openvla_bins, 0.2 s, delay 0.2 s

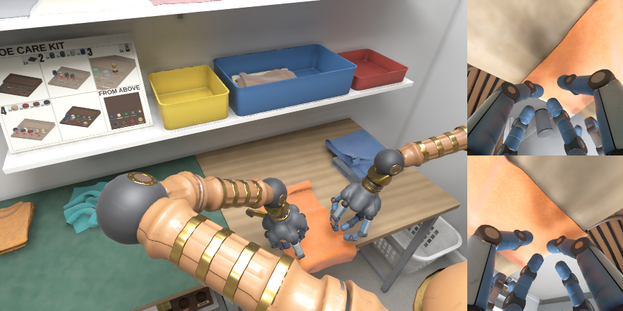R 369 245 1034, -33 80 51, 33 60 -73, 59, tips 0 -40 179, 17 0 179, 0 39 179, -18 0 179. L 191 285 984, 32 66 68, -33 -60 73, 60, tips 0 40 179, 17 0 179, 0 -39 179, -17 0 179. Base. Camera 920, 1 -77 -64

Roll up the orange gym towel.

128 128 128 128 128 128 78 128 128 128 128 128 128 128 128 128 128 128 128 128 128 128 128 128 128 72 128 128 128 124 128 124 128 128 128 126 128 128 128 128 128
